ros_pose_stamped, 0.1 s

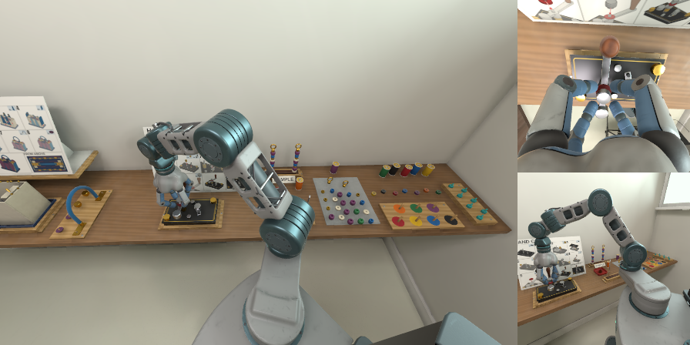R 564 -5 108, 0 0 -100, -99 -10 0, 37, tips 0 -27 157, 28 0 157, 0 28 157, -28 0 157. Base. Head -43 45. Camera -1 107 742, 52 -48 -71, -68 -73 0
pose: {position: {x: 0.5642, y: -0.0053, z: 0.1077}, orientation: {x: 0.742, y: -0.670, z: 0.000, w: 0.001}}
gripper: {position: 0.0365}
thumb: {thumb_x: 0.0000, thumb_y: -0.0274, thumb_z: 0.1573}
index: {index_x: 0.0279, index_y: 0.0000, index_z: 0.1573}
middle: {middle_x: 0.0000, middle_y: 0.0282, middle_z: 0.1568}
ring: {ring_x: -0.0282, ring_y: 0.0000, ring_z: 0.1570}
base: {forward: 0.0000, left: 0.0000, turn_left: 0.000}
head: {pan: -0.753, tilt: 0.785}

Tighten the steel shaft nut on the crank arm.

pose: {position: {x: 0.5642, y: -0.0053, z: 0.1076}, orientation: {x: 0.746, y: -0.666, z: 0.000, w: 0.001}}
gripper: {position: 0.0369}
thumb: {thumb_x: 0.0000, thumb_y: -0.0281, thumb_z: 0.1575}
middle: {middle_x: 0.0000, middle_y: 0.0283, middle_z: 0.1568}
ring: {ring_x: -0.0283, ring_y: 0.0000, ring_z: 0.1569}
